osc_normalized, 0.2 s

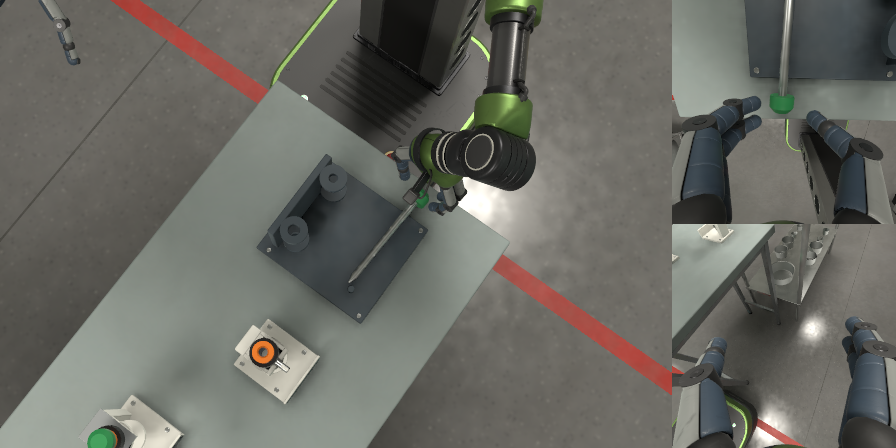R 547 -338 141, 70 36 -61, 47 -88 2, 126, tips 0 -75 146, 12 74 147, -12 74 147. L 343 275 59, 15 -1 -99, -6 -100 0, 50, tips 0 34 145, 12 -33 147, -12 -33 147. Base. Camera 690 358 1309, -17 -12 -98, -59 81 0

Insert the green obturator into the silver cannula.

[-0.002, 0.000, 0.001, 0.000, 0.000, 0.000, -1.00, 0.000, 0.000, 0.000, 0.000, 0.000, 0.000, 0.000, 0.000, 0.000, 0.002, 0.002, -0.035, 0.000, 0.000, 0.000, 0.21, 0.000, 0.000, 0.000, 0.000, 0.000, 0.000, 0.000, 0.000, 0.000, 0.000, 0.000, 0.000]
